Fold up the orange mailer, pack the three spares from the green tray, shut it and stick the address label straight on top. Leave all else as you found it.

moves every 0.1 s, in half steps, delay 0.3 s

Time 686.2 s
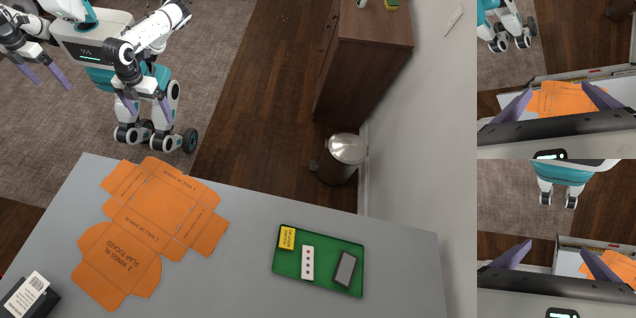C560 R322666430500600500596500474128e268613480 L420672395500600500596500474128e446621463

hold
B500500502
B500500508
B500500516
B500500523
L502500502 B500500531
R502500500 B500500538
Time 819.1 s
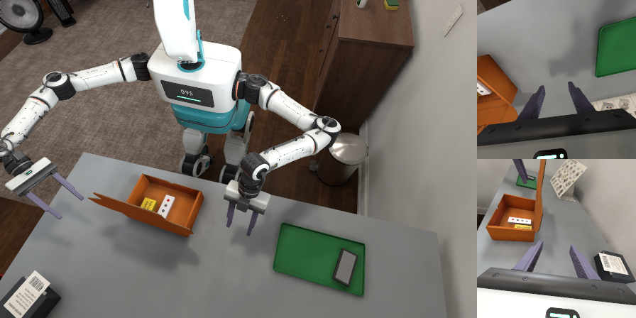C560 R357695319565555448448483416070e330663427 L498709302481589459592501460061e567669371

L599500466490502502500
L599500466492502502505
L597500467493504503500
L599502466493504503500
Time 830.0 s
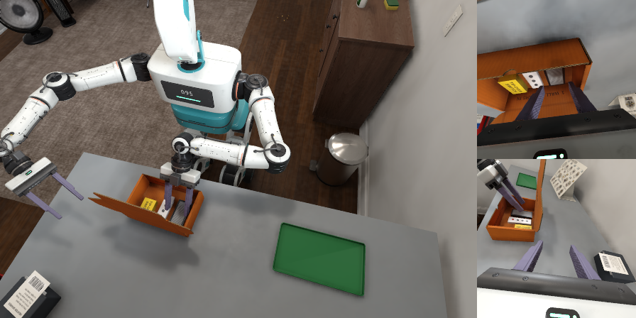C560 R357695319565555448448483416070e330664427 L438718322480579442595500468064e525671350

L553492500529500490500
L556518497525500491500
L548544497517500495500e536516505
L528570497509500496500
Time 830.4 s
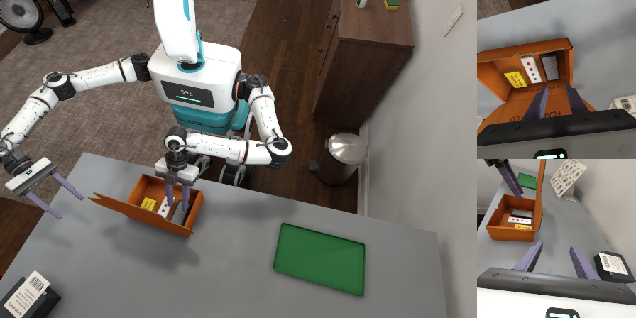C560 R357695319565555448448483416070e330664427 L444707323486590458595500468046e526665351

L510580498
L500554500
L500518500
hold
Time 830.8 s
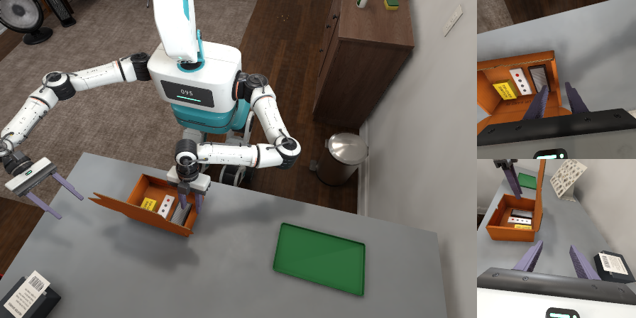C560 R357695319565555448448483416070e330663427 L453715323490595471595500468046e533668352

L500500500500500500460
L500500500500500500460
L500498500500500500460
hold
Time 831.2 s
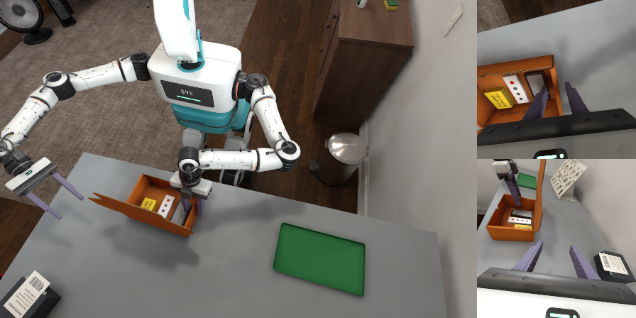C560 R357695319565555448448483416070e330663427 L453722323490595471595500468046e533672352

L500500500500500500467
hold
R504500497
R524500477
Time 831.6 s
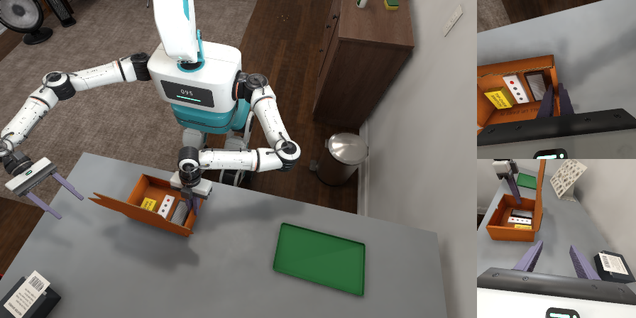C560 R357695319565555448448483416070e330663427 L453722323490595471595500468009e533672352

R547502458500502500500
R562508462
R561514478
R554514504502498500500
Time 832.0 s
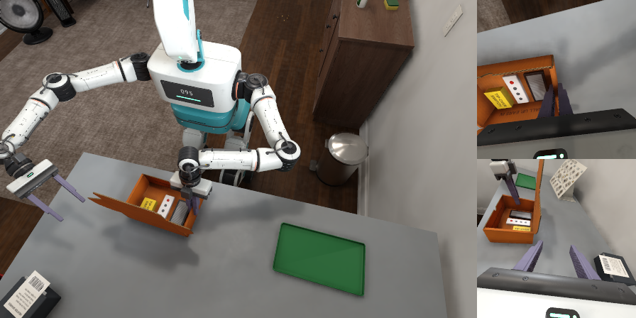C560 R361695316565555448448483416070e331663425 L453722323490595471595500468009e533672352

R546510528506492497500
R545506544509484496500
R552506549515476495500
R562506537517474495500
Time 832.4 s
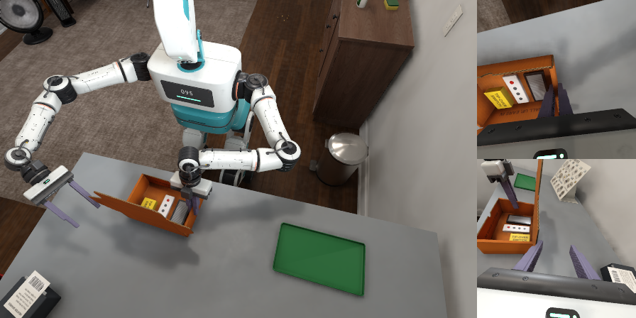C560 R373698313566556449448484416070e333663422 L453722323490595471595500468009e533672352

R571506521517476493500e530492457
R576504502511482496500e533492459
R573502488506490497485
R569502478
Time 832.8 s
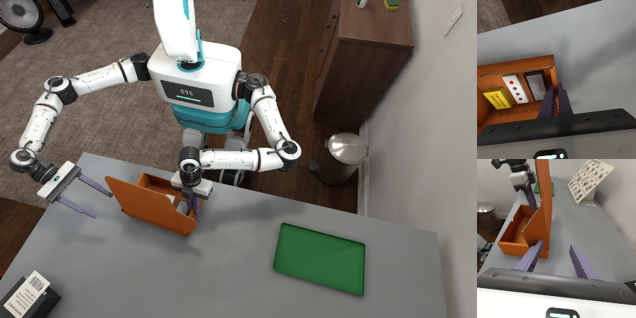C560 R384699322575558467462495407070e334663421 L454722323490595471595500468009e534672352

R563506476
R538504485
R513500493
hold
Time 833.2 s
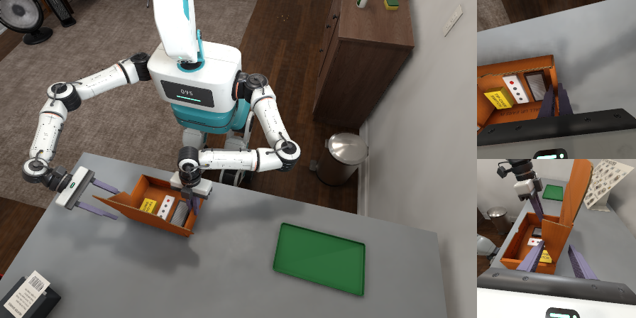C560 R399700320578557475469500405055e341663412 L454722323491595471595499469009e533672352

R500500498500502500460
R500500498500500500460
R498500498500500500465
L500500500500500500500
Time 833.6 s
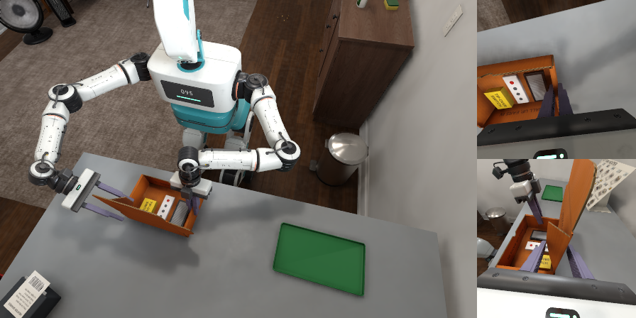C560 R402700318578557474469500405045e342663410 L454722323491595471595500469009e533672352

hold
hold
L500500500500498500531
hold
hold
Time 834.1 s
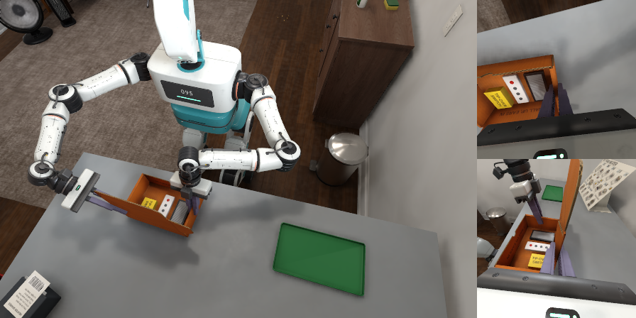C560 R402700318578557475469500405009e343663410 L453722323490595471595500468009e533672352

hold
hold
hold
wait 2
L502476500500500500504
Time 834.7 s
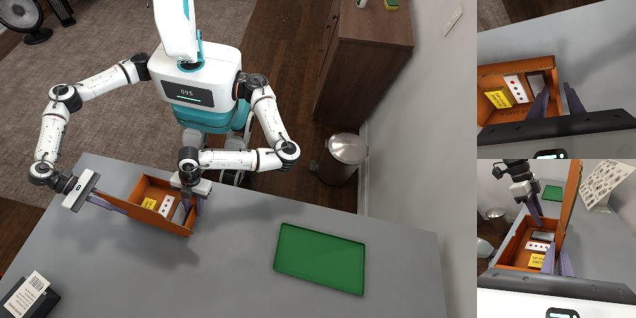C560 R402700318578557474469500405009e342663410 L453722323490595471595500469040e533672352

L504432499
L511414496496508503503
R500500500 L524430489491518508500
L537456483490526510500
L545472481488530511500e577502530
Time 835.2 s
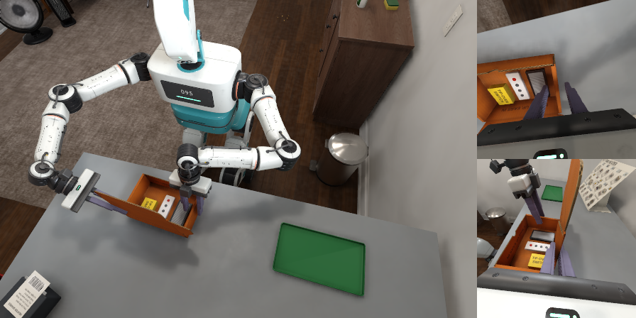C560 R402700318578557474469500405009e342663410 L454716323490595471595500469044e533669352

L549482480486532511505
L551484480486532513500
L549486480488532512500
L548484476488532511500
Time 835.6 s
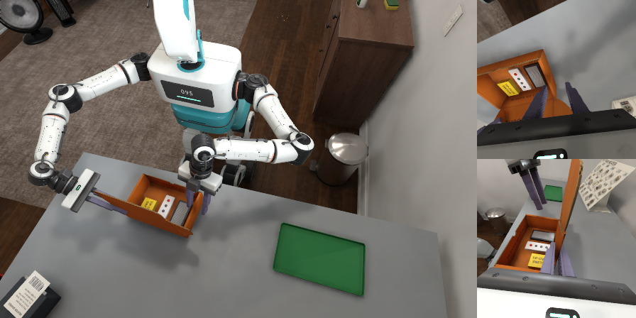C560 R402700318578557474469500405009e342663410 L461704319479592467588503452047e545667356

L543482471486532511504
L536480465486532513500
L526478456488532512503
L512474449488532511500
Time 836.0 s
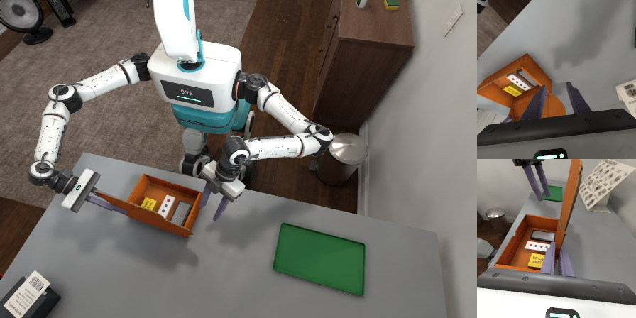C560 R402700318578557474469500405009e342663410 L472701315462586465573505432052e562671366

L501476445486532511500
L495476444486532511500
L494476446486532513504
L492474447486532513500
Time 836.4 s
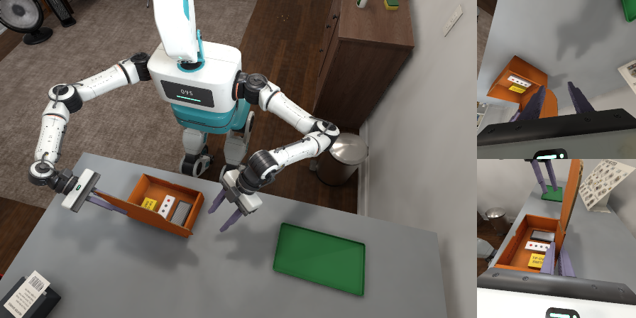C560 R402700318578557474469500405009e342663410 L478696306446578469554504416059e567674370

L492476447484530511503
L490476447484530511500
L480480451486532511500
L465484458486532511500
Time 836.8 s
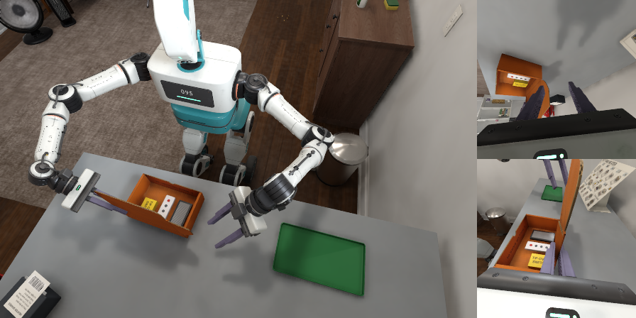C560 R402700318578557474469500405009e342663410 L477690294432569477532499405063e561675365

L453488468486530513504
L445494478486530513500
L441502491487522509500
L440508508493510503500e480504492
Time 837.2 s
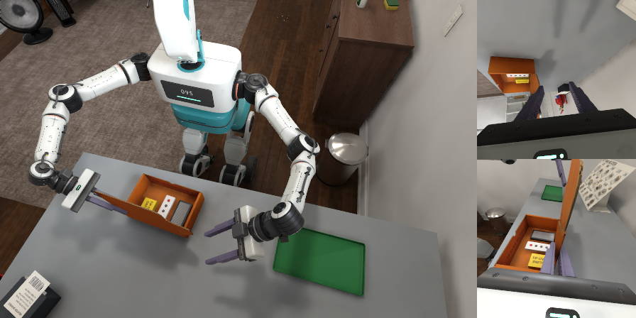C560 R402700318578557474469500405009e342663410 L472686283422561488508491401066e547675357

L454512523500502500500
L471512538504504499500
L485510550506510499500
L494506562511516496500
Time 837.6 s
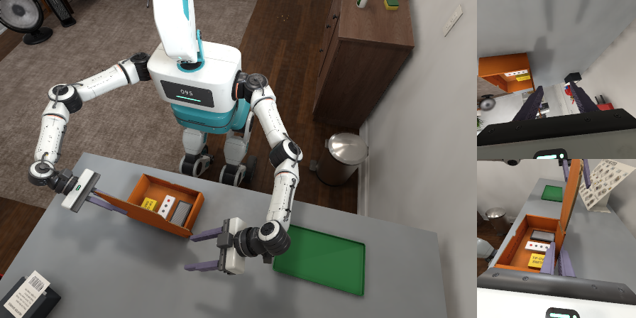C560 R402700318578557474469500405009e342663410 L459686282416555497492483402070e534673352

L487506568515522495500
L474506564515524495500
L458506555515522495500
L448504545511516496500
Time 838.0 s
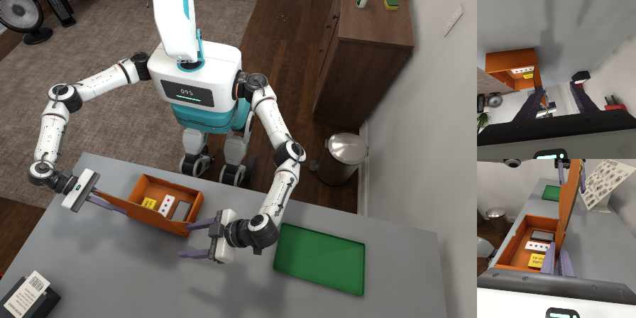C560 R402700319578557475470500405009e342663410 L455688292418556505485488402069e538676353

L441502532508510498486e466494492
L439504522
L449502512
L474502505
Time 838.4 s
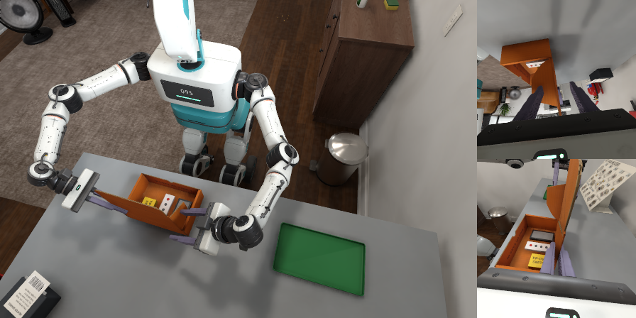C560 R402700319578557476471500404009e343663410 L447689303422558523471498404069e531676351

hold
hold
L502500498500500500460
L500500500500500500460
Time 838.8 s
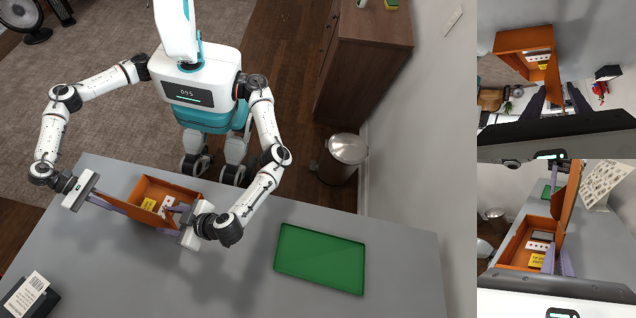C560 R402700318578557474468500405008e342663410 L437689307422557526468500405056e526676350

L500500500500500500465
hold
hold
hold
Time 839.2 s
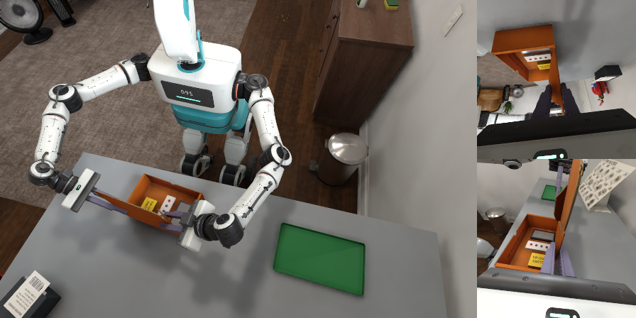C560 R403700318578557475469500405009e342663410 L438690307422557526468500405016e526676350

hold
hold
hold
hold
hold
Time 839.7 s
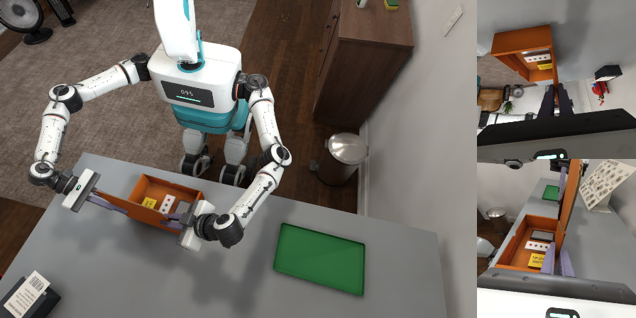C560 R402700318578557475470500405009e343663410 L438690307422557526468500405008e526676350

hold
R500500498500504500510
R500500498500504500509
hold
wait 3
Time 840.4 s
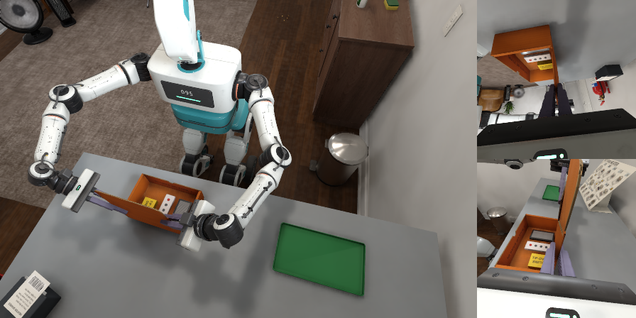C560 R402700318578557475470500405009e343663410 L438690307423557527468500405007e526676350

R500500502500500500520
R501500506
R503498514500500500536
R503496524
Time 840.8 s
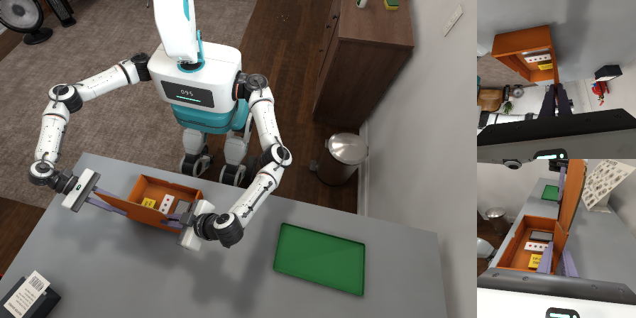C560 R402700318578557474469500405018e342663410 L438690307422557526468500405007e526676350

R494490530500502500533
R482482532
R466470533500500500506
R449460530e482480532
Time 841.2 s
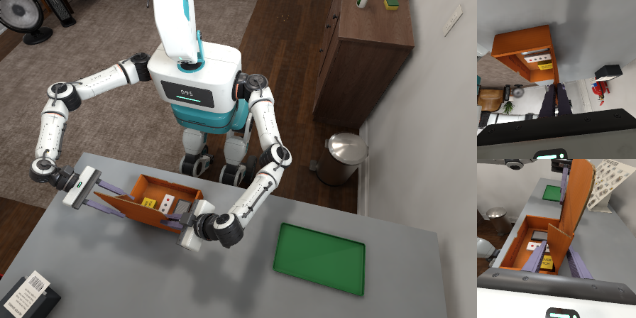C560 R403700321578557474469500405054e340662413 L438690307422557526468500405007e526676350

R440454528 L501500504492498502500
R441454524 L505502515481498506500
R455452511500500508496 L509504523471500510500
R480442494498500523500 L509506527469500510500
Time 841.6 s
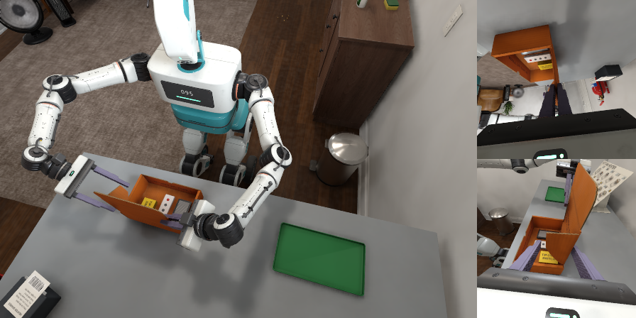C560 R396694328577557473468500405080e335660421 L438690307422557526468500405007e526676350

R499434484496500531492 L511506526469502510500
R504432481495500536500 L511508524469502510500
R502432479495502536496 L509510525471502510500
R502432479495502536500 L507514525471502510500
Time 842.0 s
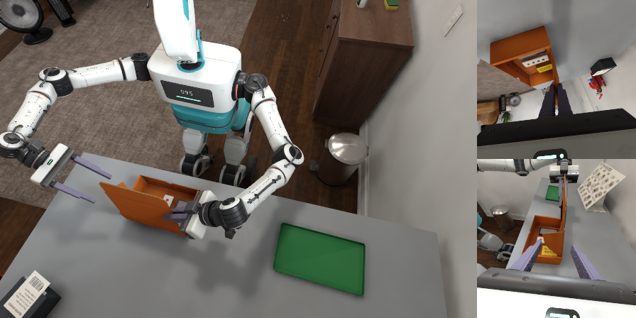C560 R386682330573563473468496405076e335653422 L439690311419557514470481407007e539682354

R512438479495502536500e563434480 L506512519477502509500
R528446478493502536500 L504508509
R544462477493502536500
R557484481494502534500 L500502500
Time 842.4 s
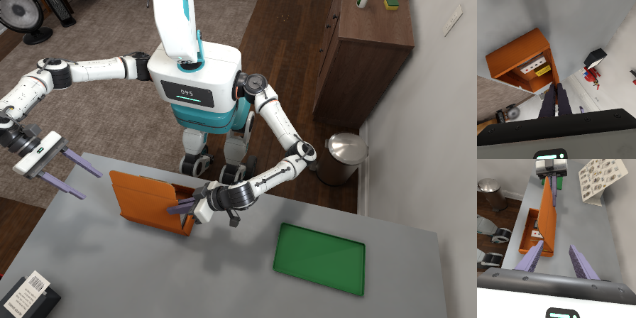C560 R387667326554579470470485406068e346640417 L441692316415552502472457414007e551687360

R566498483494502534497
R566504485495502536500
R568504485495500536500
R566504485494500534500
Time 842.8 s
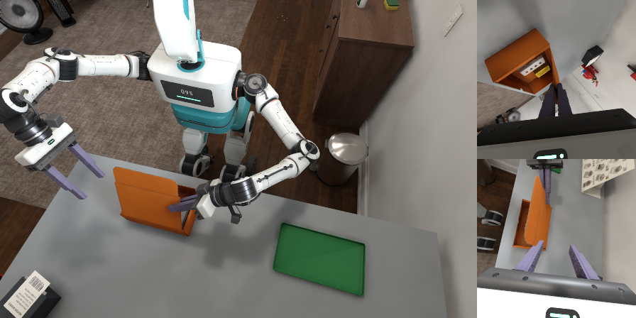C560 R396659322531589466474473407068e361628413 L441693318414550500473453416007e553688361

R568504485494502530500
R575508486495502525500
R583516488497500517500e588500483
R592528490e578508483
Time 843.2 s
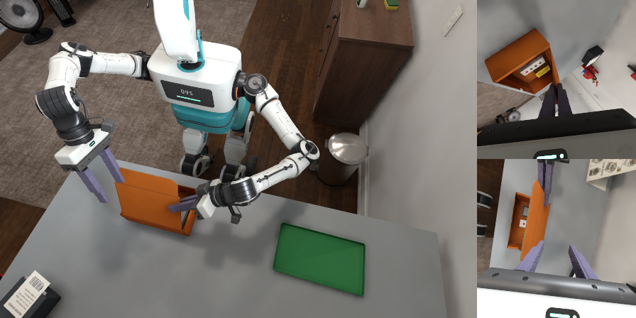C560 R410660319506592462482463409065e377622409 L441692318414550500473453416007e553688361

R578532505506500501500e556514483
R547530530518500497500e531514484
R523528544522500496500
R513538544518500497500
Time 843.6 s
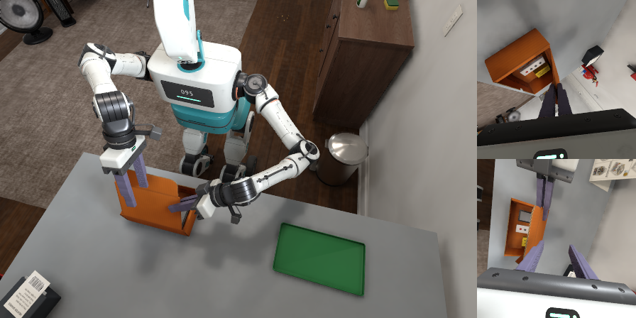C560 R428663316494591460487459410065e396622406 L441693318414550500473453416007e553688361

R514550538514498497500
R509560527512498498500
R504568511512498498493 L498494492500496502500
R500570498510500498500
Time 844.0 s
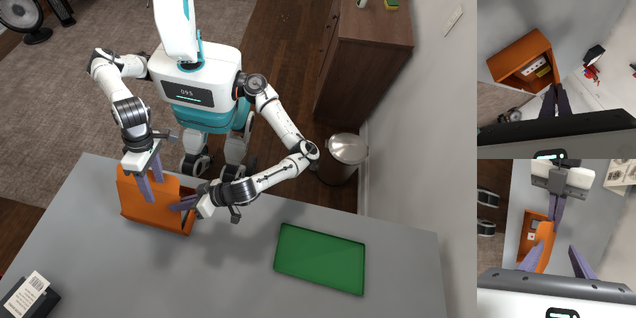C560 R435670323495596471486471405064e399624404 L441693319414551501471453417007e553688361

R500560498500500500491 L500498500497496505500
R504546511488500502500 L503502507485496509500
R506536521478500502500e462464536 L507508515478498510500e540508529
R507530523474500503500e469460541 L507512523473502509500
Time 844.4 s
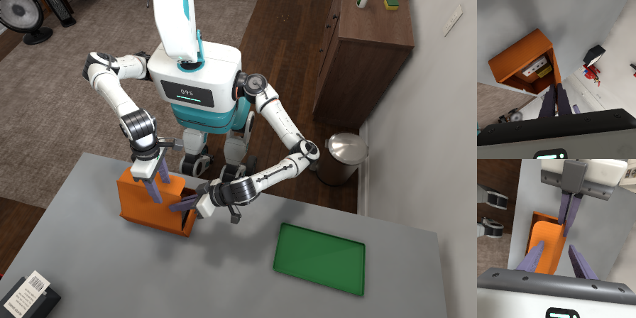C560 R436682326496597478486478404064e395627401 L441694318414551501471452417007e553688361

R506530521474500503500e479464537 L507512523473502509500
R506532519476498503500e488468535 L506514521475502509500
R506532519476498503496 L506514521476502511500
R504534520474500503500 L506516521474502511500
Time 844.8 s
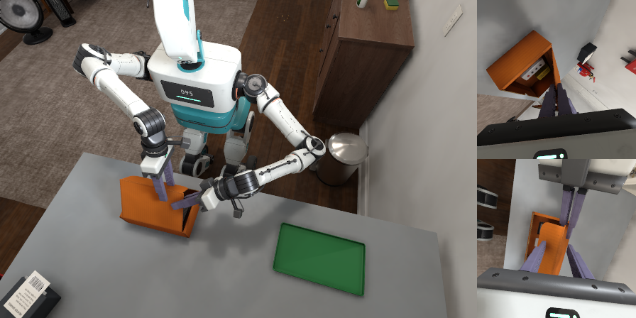C560 R437689330494594466486465407055e389621407 L442696321411545491476438426007e561690367

R503534518474500503500 L504518522473502509500
R503534516476500503500 L504518520473502509500
R502526510482500501500 L503516514479502506500
L502508508
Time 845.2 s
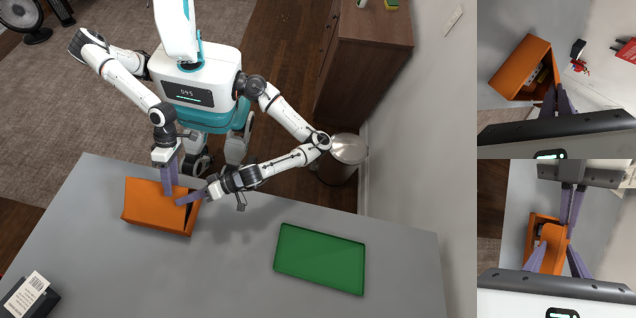C560 R439696335492586449488448415052e389614415 L444700325408536482481422440007e568693375

hold
hold
R500506500494500501497 L499504504496502501500
R498512502492498502500e506500499 L499508506490502502500
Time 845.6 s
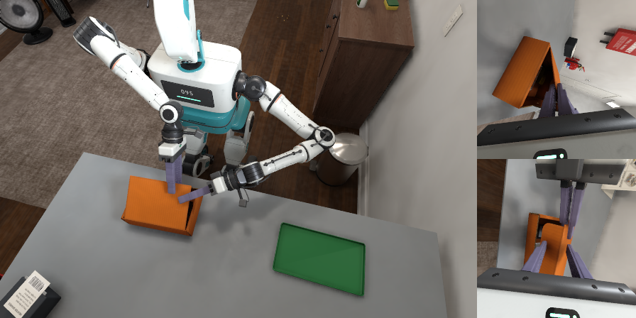C560 R440701337491579439488438422052e394610419 L445703327407529477485413453007e572694380

R500516502490498502500e501504494 L500510508488502502500
R498514500490500500500e503504493 L499512506488502502500
R500514502490500502500e507504495 L499512506488504502500
R500514500490500502500e507504493 L499510506488502502500
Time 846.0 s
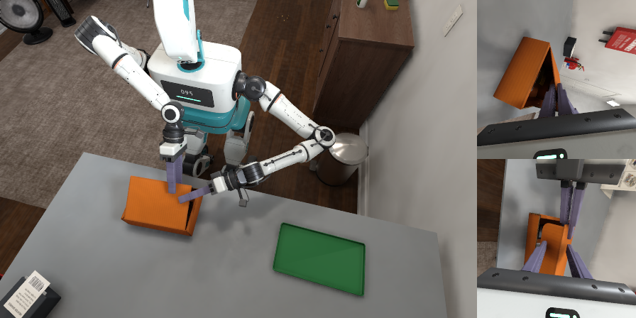C560 R440702338491577437489436424049e395610419 L445703328407527476486411456007e572695381

R500514498492500502500 L499512506488502500500
R500512500494498501503 L499510506490502500500
R499508506 L499508506
R494504513 L499504504
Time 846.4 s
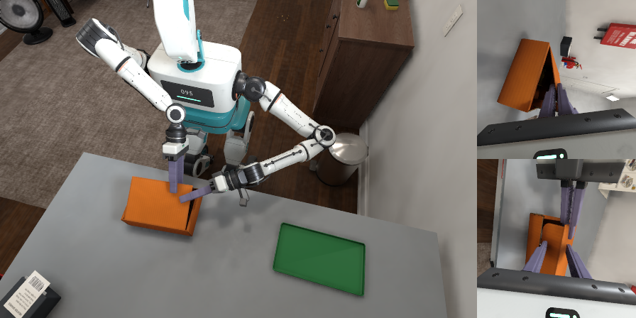C560 R440705339490573432489431428049e396611417 L445705328406523474488407464007e574696383

R492506512 L498502502500502500500
R493508507498498500500
R497506505500498500500
hold
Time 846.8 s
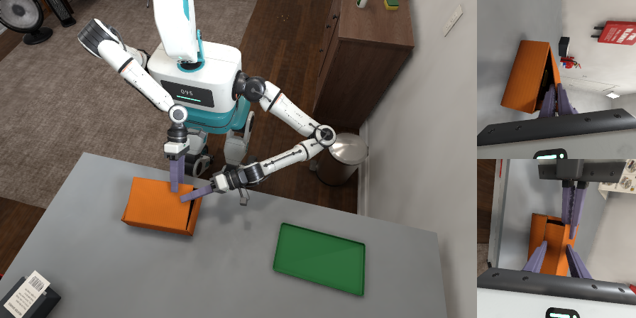C560 R439707341490571430490430430052e397611418 L445707329406521473488406469007e574697384

R498504502
hold
L500500498500500500517
hold
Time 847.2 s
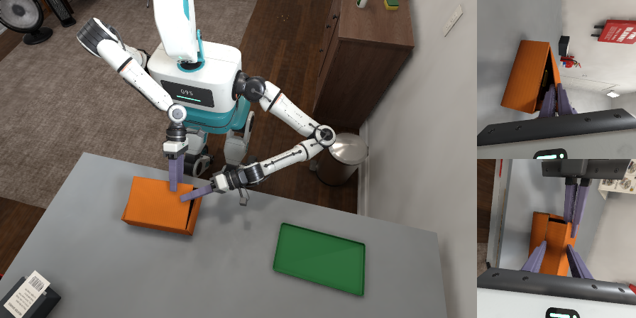C560 R439708341491570429491429430053e397611418 L445707330406521474488406469007e574697384

hold
L500500500
hold
L502498500
L504496501500500500510
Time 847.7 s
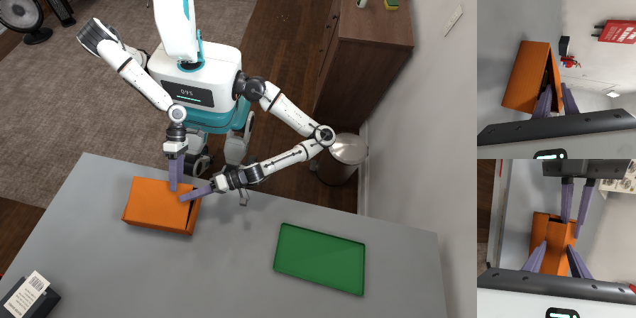C560 R438708341491570429491429430052e397611418 L445707329406521474488406469024e574697384

L513496504
L520500508
L531498510
L541492510500500500504
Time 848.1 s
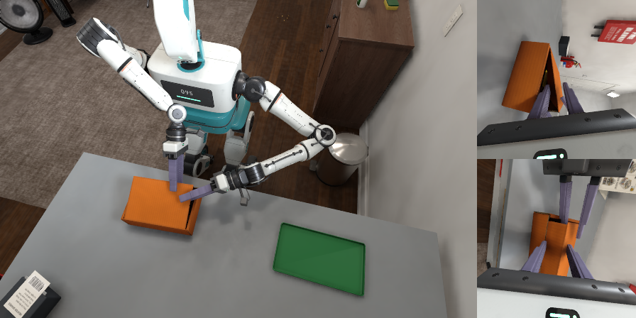C560 R438708341491570430491429430052e397611418 L446707330406521474488406469034e574697384

L553484512
R500504502 L564478514500500498500
R500516508 L565476512498500488500
R500528512 L559476511496502478500
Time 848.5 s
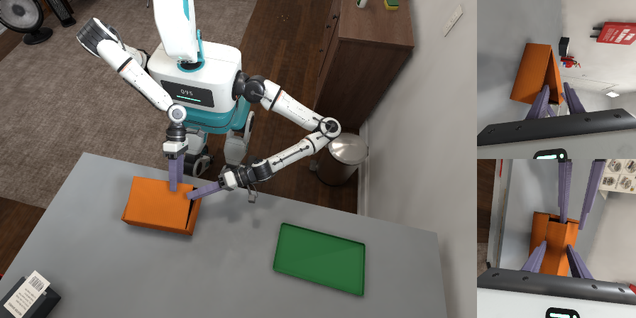C560 R438708341491570430491429430052e397611418 L454705332406521474488406469038e579693390

R501538514 L542464508497502474500e510412522
R500552512e504524471 L525450501497502472500
R500566510e494536456 L516446497495502473500
R500578508e499540453 L513450493497500474500e482588459
